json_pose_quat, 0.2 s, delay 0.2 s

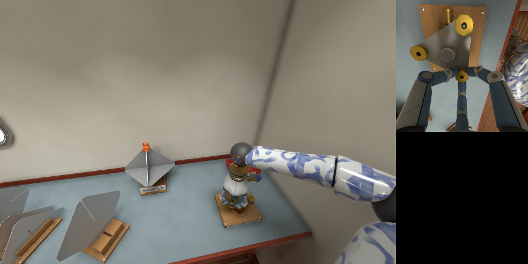R 413 85 102, 0 0 -100, -99 15 0, 19, tips 0 -18 145, 15 9 146, -15 9 146. Base. Camera 28 165 669, 83 13 -54, 16 -99 0
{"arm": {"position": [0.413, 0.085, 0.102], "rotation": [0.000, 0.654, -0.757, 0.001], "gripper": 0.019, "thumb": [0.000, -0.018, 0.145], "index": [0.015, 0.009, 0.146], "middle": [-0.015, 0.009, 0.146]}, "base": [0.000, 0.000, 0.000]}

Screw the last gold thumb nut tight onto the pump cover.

{"arm": {"position": [0.413, 0.083, 0.102], "rotation": [0.000, 0.261, -0.965, 0.000], "gripper": 0.004, "thumb": [0.000, -0.004, 0.139], "index": [-0.004, -0.002, 0.134], "middle": [0.002, -0.003, 0.135]}}
